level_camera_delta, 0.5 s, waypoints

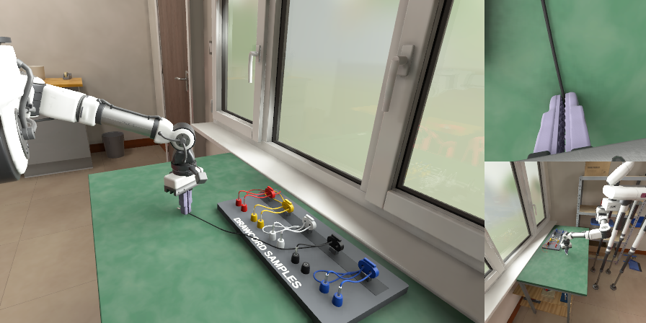R -154 440 712, -1 100 0, -56 -1 -83, 4. Base. Camera 452, 1 37 93, 100 -3 0

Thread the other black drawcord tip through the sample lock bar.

R497473502500500500497 B500500500
